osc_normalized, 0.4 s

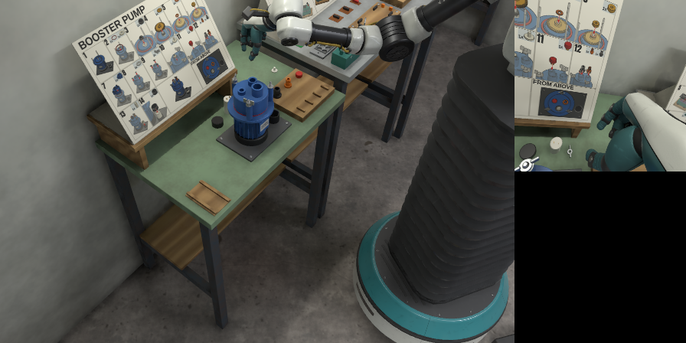R 564 -476 999, 25 5 -97, 13 -99 -1, 19, tips 15 24 124, 15 71 125, 7 43 74, -10 41 66, -21 39 60. Base. Camera 933 649 1898, -21 -60 -77, -94 33 0

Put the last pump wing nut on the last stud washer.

[0.001, 0.001, -0.187, 0.000, 0.000, 0.000, 0.61, 0.000, 0.000, 0.000, 0.000, 0.000, 0.000, 0.000, 0.000, 0.000, 0.000, 0.000, 0.000, 0.000, 0.000, 0.000, 0.000, 0.000, 0.000]
